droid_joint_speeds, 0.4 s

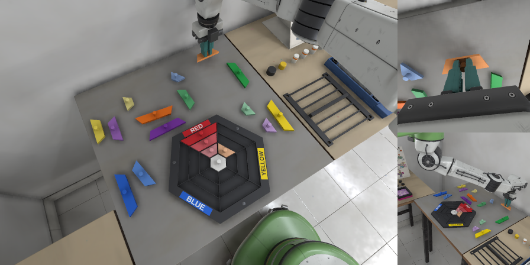R joints 54 68 -87 42 -107 75 5, 879 -284 53, 0 0 -100, -26 -97 0, 12. Torso joints 530. Base. Head -45 66. Camera 484 153 607, 29 -29 -91, -71 -71 0

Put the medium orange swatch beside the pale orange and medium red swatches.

[0.58, 0.01, -0.26, 1.25, -0.11, 0.20, -0.42, 1.00, 0.001, 0.000, 0.000, 0.000, 0.00, 0.00]
